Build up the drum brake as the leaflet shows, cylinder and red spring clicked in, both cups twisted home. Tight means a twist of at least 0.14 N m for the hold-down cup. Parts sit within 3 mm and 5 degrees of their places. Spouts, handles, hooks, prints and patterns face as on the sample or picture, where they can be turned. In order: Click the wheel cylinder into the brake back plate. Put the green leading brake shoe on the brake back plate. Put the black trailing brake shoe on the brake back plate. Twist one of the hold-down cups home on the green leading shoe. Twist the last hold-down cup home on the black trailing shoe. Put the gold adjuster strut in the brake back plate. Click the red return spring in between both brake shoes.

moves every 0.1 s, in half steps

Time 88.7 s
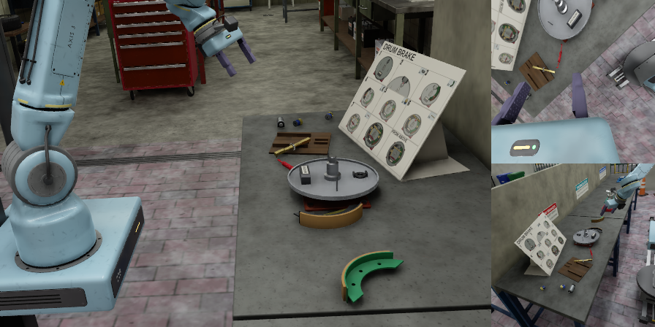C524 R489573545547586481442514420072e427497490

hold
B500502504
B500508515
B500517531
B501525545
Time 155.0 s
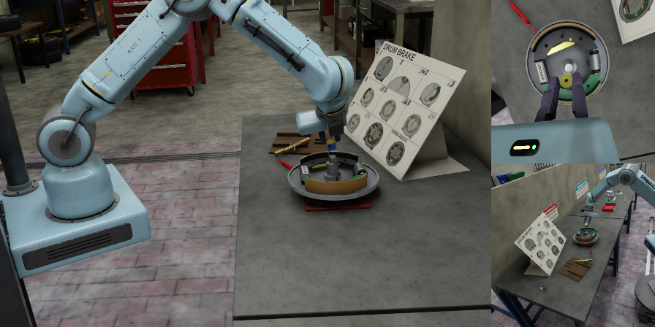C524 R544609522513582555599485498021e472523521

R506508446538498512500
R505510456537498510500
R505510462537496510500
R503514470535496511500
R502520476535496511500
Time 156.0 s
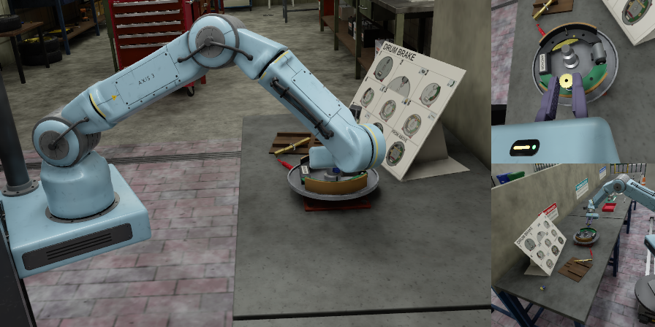C524 R546617510501549587600501499021e485543493

hold
hold
R498508501502500499500
R500518503
R498518501502500499500
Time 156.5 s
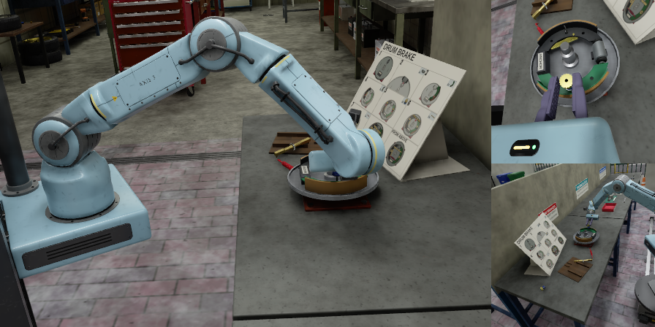C524 R546619510501548588600501498021e486545492

R500512500
R500510500
R501510502
hold
R498502501
hold
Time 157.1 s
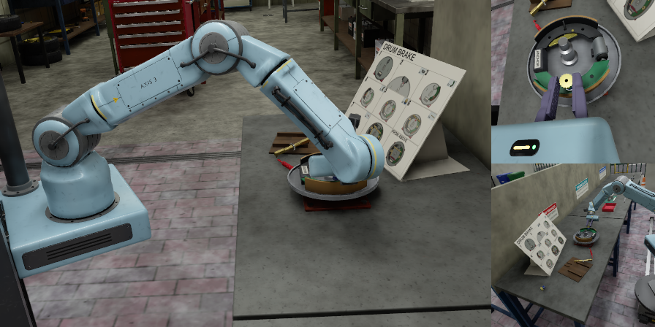C524 R546621510501548588600500498021e486546492

hold
R500506503
R500514503
R500518503
R501516502
R500510500
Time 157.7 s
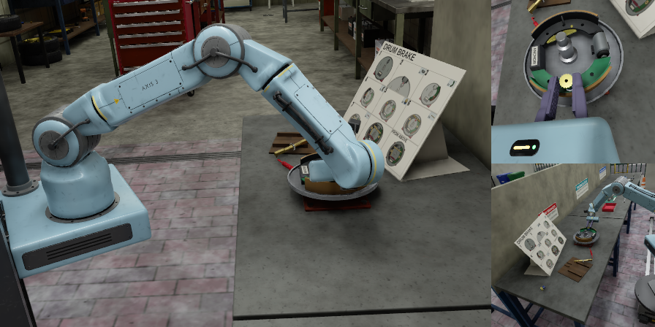C524 R546624510501548588600500499021e487548491

hold
R500508503
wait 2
R500510503
R500512503498502501500
R500512500498516501500
R500512500497530500500e492476523
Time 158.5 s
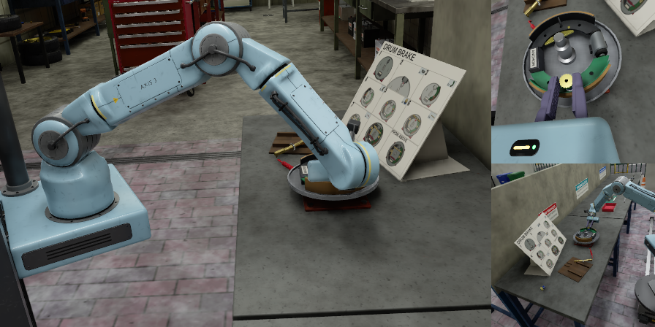C524 R546624510508547588600500490021e487547492

R502512499497536500500e488470528
R500512497497538500500e489470525
R499510498498538501500e489472525
R499510498498538501500
R499510498498536501500
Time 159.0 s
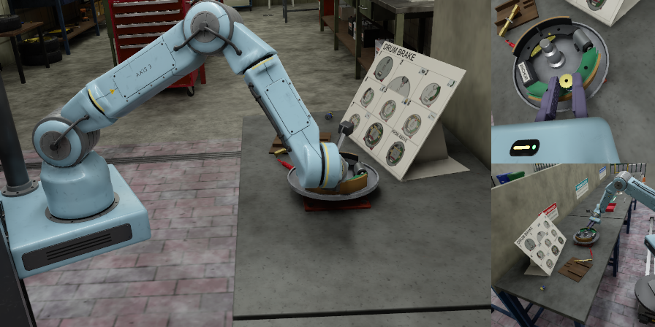C524 R546624509536547580591500459021e483539498

R499510498497536502500
R499510498497538502500
R499510498498538501500
R499510498498536501500
R499510498498536504500
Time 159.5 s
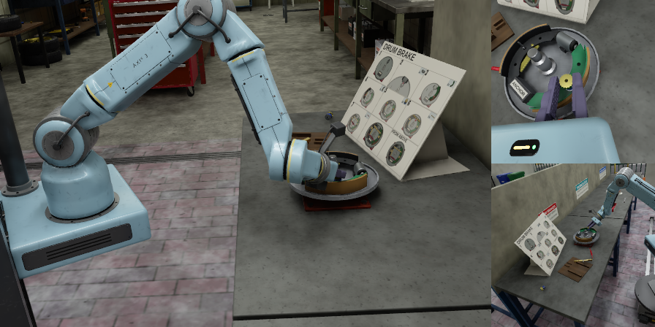C524 R546624508561548563572500430021e480532506

R499510498498538504500
R499510498498538501500
R497510500498538501500
R497510500500538503500
R497510500500536503500
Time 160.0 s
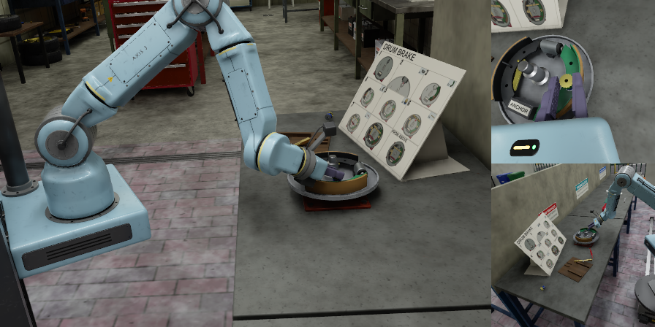C524 R545624507581548534539500408021e477529517

R497508500500536503500
R497508500500538503500
R497508500500538503500
R497506500500536503500
R497506500500536503500
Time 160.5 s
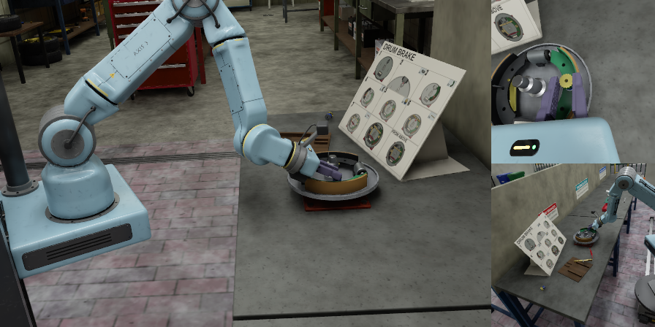C524 R544625506587548508509500400021e474528531

R496504501500538503500
R496504501500538503500e483516579
R496504501500532503500e482540612
R497502500501528502500e478566637
R497502500500528500500e472584639
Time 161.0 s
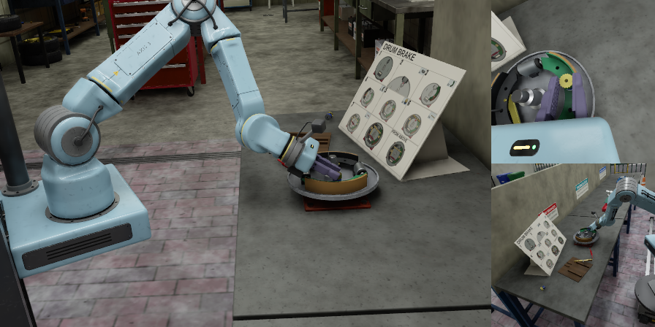C524 R543625506584549478475500403020e469536556

R497500500498532501500e463596633
R496500501498536501500e462598617
R496500501497538500500e465582588
R497498502499534498500
R498498501500522500500
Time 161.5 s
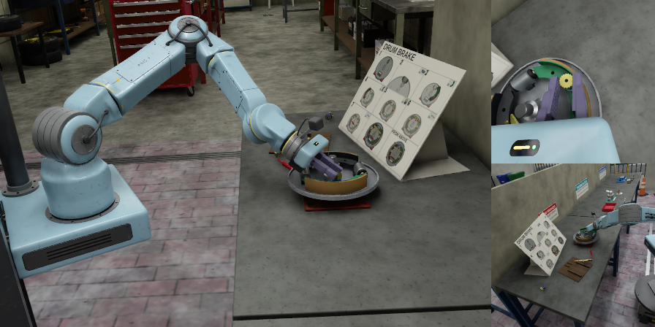C524 R542625506574549454448499415020e460557582

hold
R500498500
hold
R500498500500502497510
R500498500500502497509
hold
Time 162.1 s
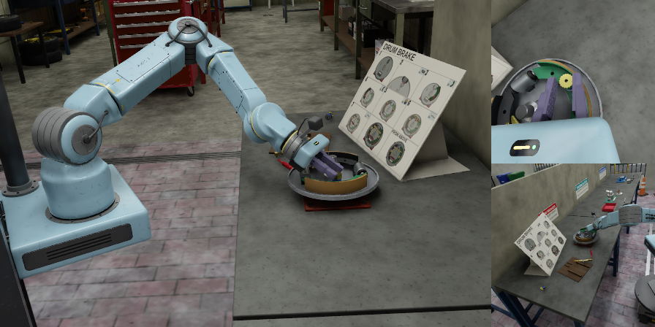C524 R542624506573549453446499416029e459558583

R501500502500502500500
hold
hold
R499494498e498502504
R498486497e496494501
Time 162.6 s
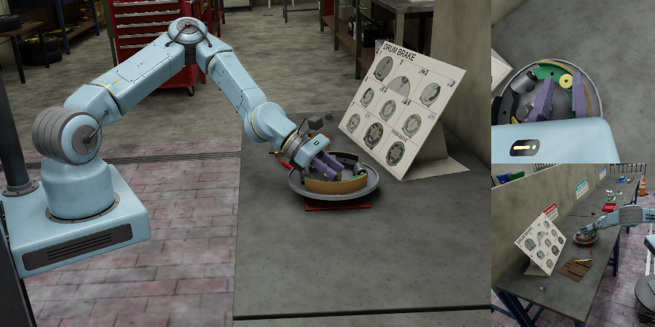C524 R542624506573549452445499416029e459558584

R498472504504496505500e492462489
R500462517507490512500e486428473
R503462545510484517500e477404462
R505472571514480522512e471394450
R507478591515476524500e472390434
